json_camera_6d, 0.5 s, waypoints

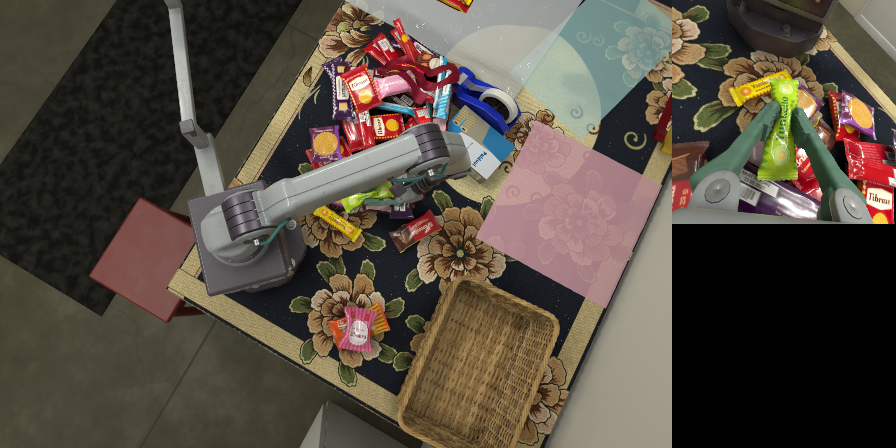R 80 -68 942, -77 24 59, -23 -97 9, 14. Camera 1007, 0 -14 -99
{"arm": {"position": [0.080, -0.068, 0.942], "rotation": [-0.595, 0.064, -0.801, -0.228, -0.969, 0.092], "gripper": 0.014}}

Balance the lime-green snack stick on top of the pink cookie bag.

{"arm": {"position": [0.059, 0.074, 0.900], "rotation": [-0.412, 0.335, -0.847, -0.720, -0.690, 0.078], "gripper": 0.014}}
